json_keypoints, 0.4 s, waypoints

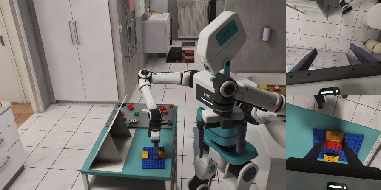R 403 -110 24, 0 0 -100, 48 88 0, 73. L 420 420 400, 0 0 -100, -94 34 0, 128. Base. Camera 972 1015 1016, -37 -82 -44, -90 43 -6
{"right": {"points": [403.4, -109.9, 143.6, 381.3, -151.5, 23.8, 425.7, -69.3, 23.5]}, "left": {"points": [419.9, 420.2, 519.8, 350.2, 445.6, 399.9, 489.4, 395.4, 399.8]}, "base": [0.0, 0.0, 0.000]}

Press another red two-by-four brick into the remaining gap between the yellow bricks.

{"right": {"points": [402.8, -111.3, 151.8, 380.8, -152.9, 31.9, 425.2, -70.6, 31.7]}, "left": {"points": [420.1, 420.3, 519.5, 350.5, 445.6, 399.6, 489.7, 395.4, 399.4]}, "base": [-0.1, -0.1, 0.000]}
